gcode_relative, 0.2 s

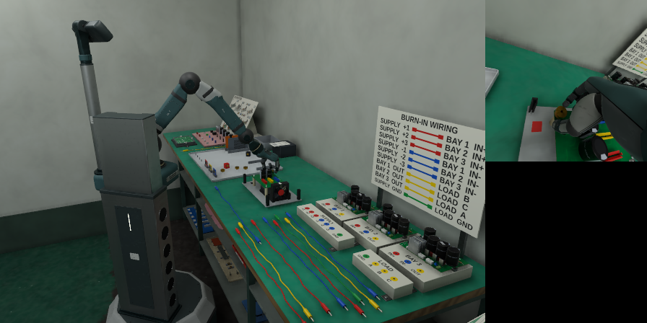R 335 -512 877, 24 3 -97, 13 -99 0, 20, tips 15 23 124, 16 71 126, 6 44 72. Base. Camera -1328 -917 1527, 90 30 -33, 31 -95 -3

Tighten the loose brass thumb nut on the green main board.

G91 G1 X0.0 Y0.0 Z0.0 A0.0 B0.0 C0.0 S19.0
